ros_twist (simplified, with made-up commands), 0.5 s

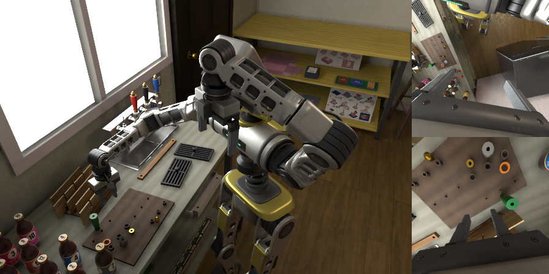R 468 -341 133, 0 0 -100, 97 23 0, 45. L 280 136 643, 0 0 -100, 0 100 0, 110. Base. Camera 665 661 1124, -45 -67 -59, -82 57 -1

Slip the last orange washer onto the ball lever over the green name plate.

right_twist: {linear: {x: 0.116, y: 0.171, z: -0.104}, angular: {x: 0.01, y: 0.00, z: 0.52}}
right_gripper: {position: 0.045}
left_twist: {linear: {x: 0.000, y: 0.000, z: 0.000}, angular: {x: 0.00, y: 0.00, z: 0.00}}
left_gripper: {position: 0.110}
cmd_vel: {linear: {x: 0.000, y: 0.000}, angular: {z: 0.000}}
